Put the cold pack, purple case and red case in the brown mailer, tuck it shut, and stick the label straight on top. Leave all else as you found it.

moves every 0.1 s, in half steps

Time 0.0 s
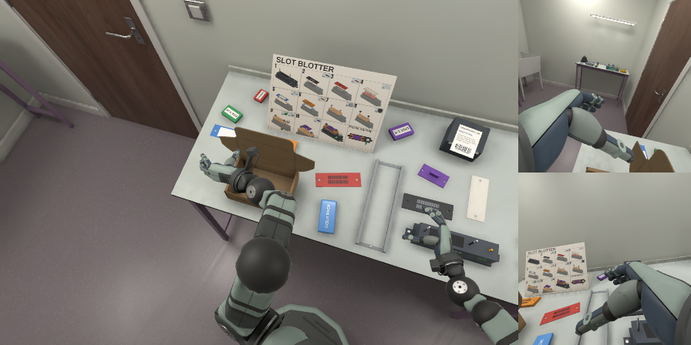C565 R585736310438548562565487575080t513490603i518589604m503590605r489590602e610672211 L451705355486548586599501515081t513510603i518411604m503410605r489410602e487641268

R499498498 L499498498
Rm500499500
Ri498500500m500484499r500491501
Ri496500500m500463488r500464495
Ri496500500m501452468r502446473
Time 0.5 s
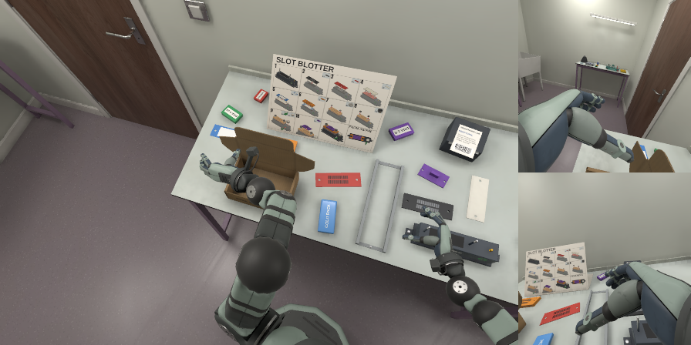C565 R585736310438548562565487575074t513490603i515589604m503564600r489568602e609672211 L451705355486549586599501515081t513510603i518411604m503410605r489410602e487641268

Ri497500500m502462463r502455456
Rm502482471r502478459
Rm501495487r501496477
Rm500498494
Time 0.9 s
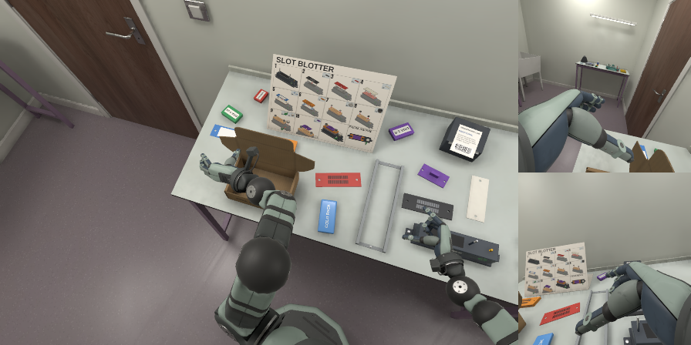C565 R585736310438548562565487575060t513490603i513589604m505537566r491534558e609672211 L451705355486549586599501515081t513510603i518411604m503410605r489410602e487641268

Rm500500496r500500497
Lm500501500
Li498500500m500516499r500509501
Li497500500m500537488r500536496
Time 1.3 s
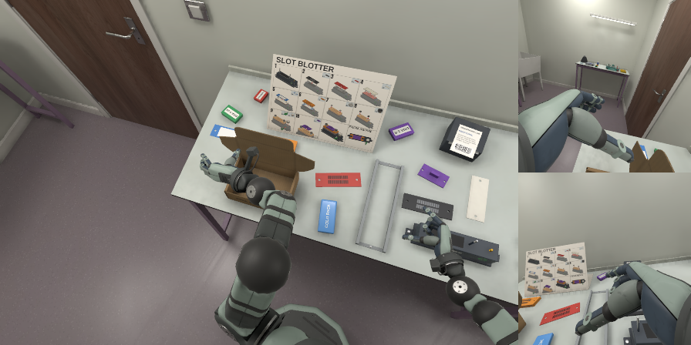C565 R585736310438548562565487575060t513489603i513589604m505537563r491534556e609672211 L451705355486549586599501515081t513510603i517411604m503419605r489415603e487641268

Li496500500m501548468r502554473
Li497500500m502537463r502546457
Li498500500m502518471r502523461
Lm501505487
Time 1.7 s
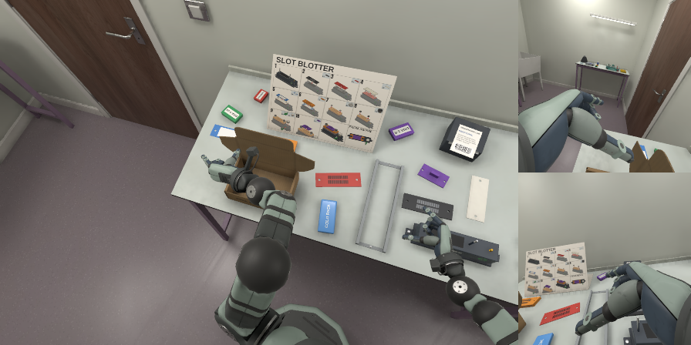C565 R585736310438548562565487575060t513489603i513589604m505537563r491534556e609672211 L451705355486549586599501515061t513510603i513411604m505463568r491467562e487641268

Lm500502494r500501493
Lm500500496r500500495
B499504503
B495513511
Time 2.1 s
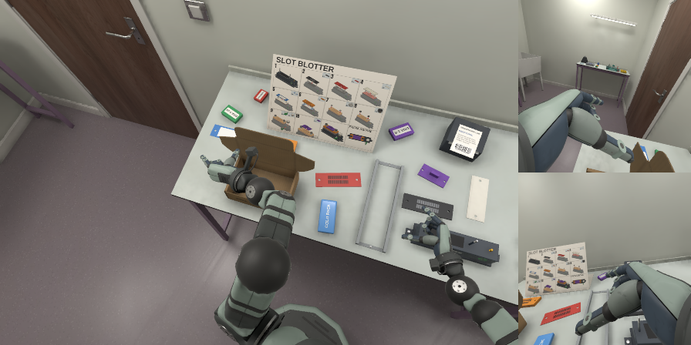C565 R584736311437548561564487576060t513489603i513589604m505537563r491534556e609672211 L450705354485548586599502516061t513511603i513411604m505463563r491467556e486641268

L493502499 B489524522
B483536532
B479545540
B477552545
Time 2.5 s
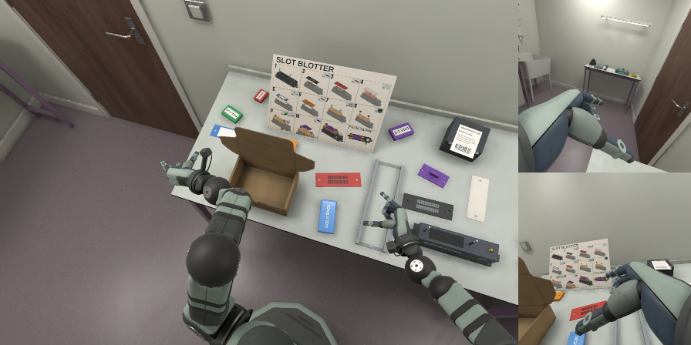C565 R553736323431548554556487582060t513489603i513589604m505537563r491534556e592672225 L415705353476549584597501526061t513511603i513411604m505463563r491467556e464641271

B475555548
B475555549
R506500495 B476552547
B478547543
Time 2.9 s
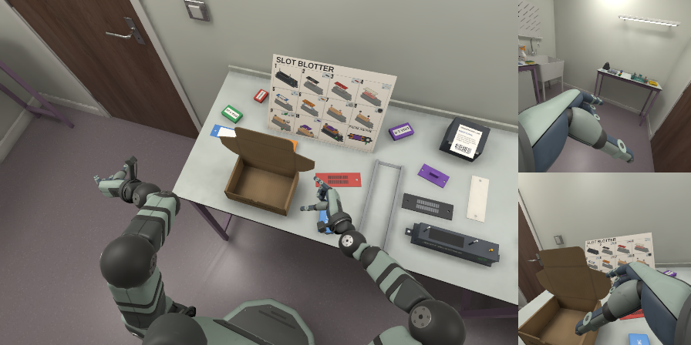C565 R509736336424548544543487589060t513489603i513589604m505537563r491534556e562672244 L368706344465549580592501540061t513511603i513411604m505463563r491467556e429641270

B481540536
B487530527
B492519517
hold
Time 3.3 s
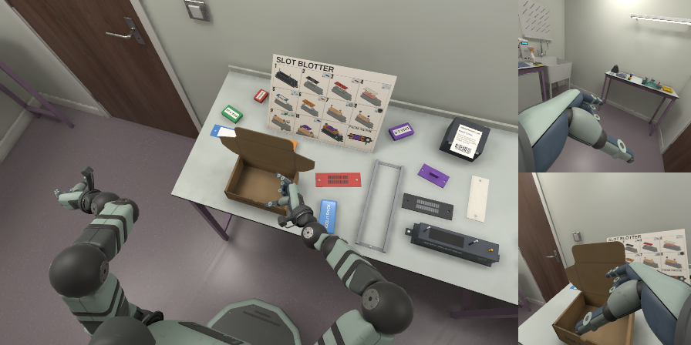C565 R487736339421549538537487592060t513489603i513589604m505537563r491534556e544672253 L346706337459549577589501546061t513511603i513411604m505463563r491467556e409641267

hold
hold
hold
hold
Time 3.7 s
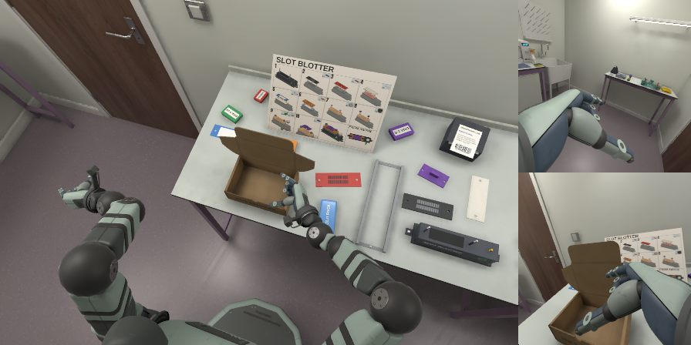C565 R490736339421548538537487592060t513489603i513589604m505537563r491534556e544672253 L349705338459548577589502546061t513511603i513411604m505463563r491467556e409641267

hold
hold
hold
hold
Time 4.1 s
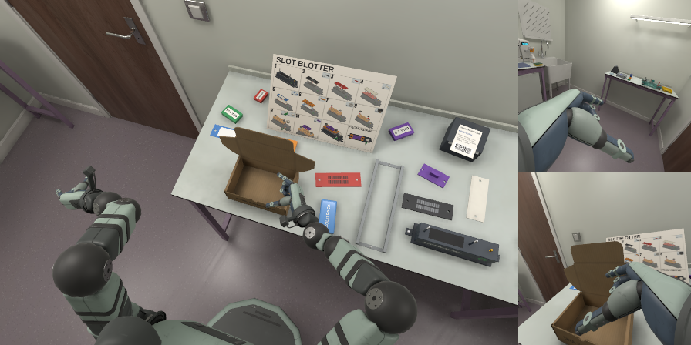C565 R488736339421548538537487592060t513489603i513589604m505537563r491534556e544672253 L347705337459549577589501546061t513511603i513411604m505463563r491467556e409641267

hold
R499508498e499510503 L498508496e502510504
R496522497e499526503 L496524497e501526502
R496536497e501540502 L498538496e500540504
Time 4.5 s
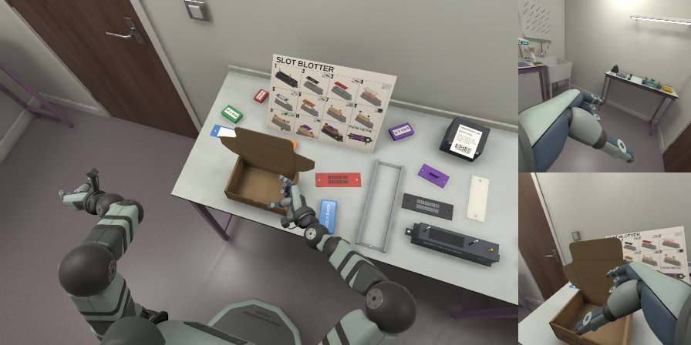C565 R488740339421548538537487592060t513489603i513589604m505537563r491534556e544675253 L347709337459549577589501546061t513511603i513411604m505463563r491467556e409643267

R499546498e500548504 L499548498e500544509
R501550497e501548506 L499550498e501544511
R501546497e500546504 L501546497e502544508
R499538498e499540503 L501538497e501542502
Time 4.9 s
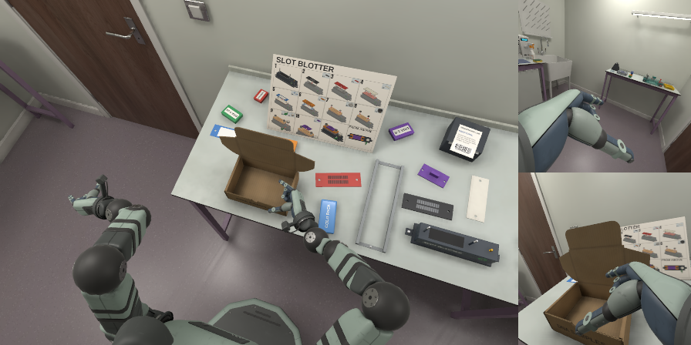C565 R488750339421548538537487592060t513489603i513589604m505537563r491534556e544685254 L347719338459549577589501546061t513511603i513411604m505463563r491467556e409653269

R498536496e500540500 L498534496e503542501
R500538496e500542500 L498538496e501542502
R501538497e501542502 L499540498e500542504
R499534498e498538501 L500534500e500540500
